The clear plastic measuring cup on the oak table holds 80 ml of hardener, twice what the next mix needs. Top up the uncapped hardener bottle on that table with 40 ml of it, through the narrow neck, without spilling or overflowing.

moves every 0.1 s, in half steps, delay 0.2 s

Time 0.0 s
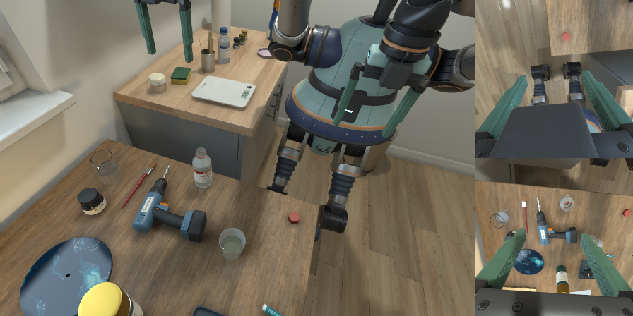C547 R464557381500600499593500464080e531511402 L561572341501600500406501535080e631524350

hold
R502502496498492499500
R505508489497480497500
R508514482495464496500
R510520476493450495500
R513526471492440494500e493492512
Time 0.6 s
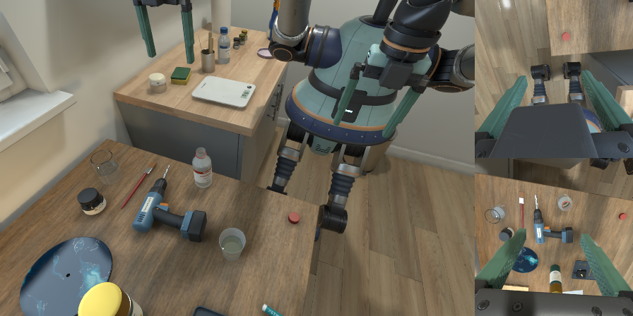C547 R465558378502600497598498479080e530511403 L561572341501600500406501535080e631524350

R515530465487434495500e491494511
R516532463484432496500e496504498
R516536463486432498500e498508490
R518538462486430498500e497510486
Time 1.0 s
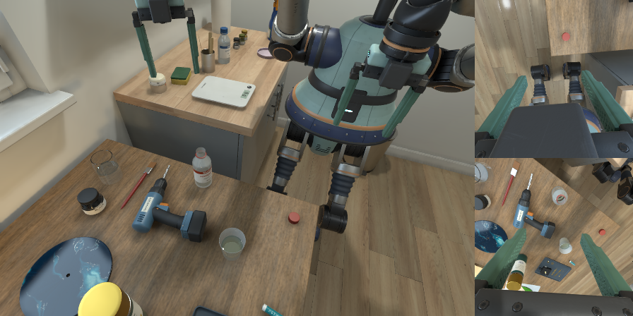C547 R468565371508599491596495527080e529510404 L561572341501600500406501535080e631524350

R518540462483430499500e498514480
R516542463480432500500e496512483
R516542463480432500500e496514483
R516544463480432502500e495516481
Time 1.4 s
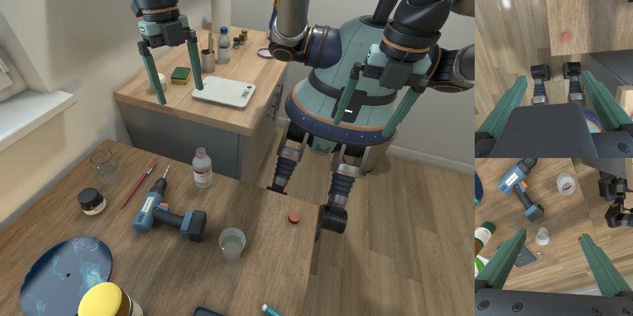C547 R472573363514598485570501572080e528513400 L561572341501600500406501535080e631524350

R516546461479432504500e498520480
R518548462476432505500e499522476
R517548464476432505500e496520479
R516548463475434507500e493522480
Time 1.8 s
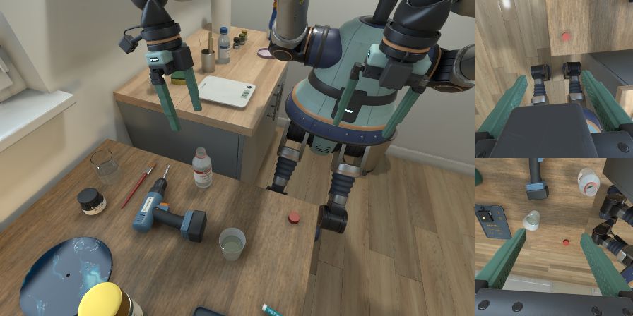C547 R475583355521595479526515595080e527517395 L561572341501600500406501535080e631524350

R516548463473434508500e494524478
R517548464472436510500e498528475
R517550466472436510500e498532473
R516552468469436511500e493532475
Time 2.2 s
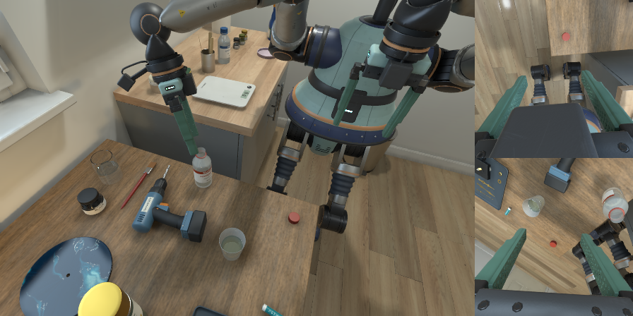C547 R479594347527592473477534591080e526523390 L561572341501600500406501535080e631524350

R514550467469436513500e492532477
R516550468466436514500e492534477
R515548469466438514500e495538476
R514548471466440514500e492538479
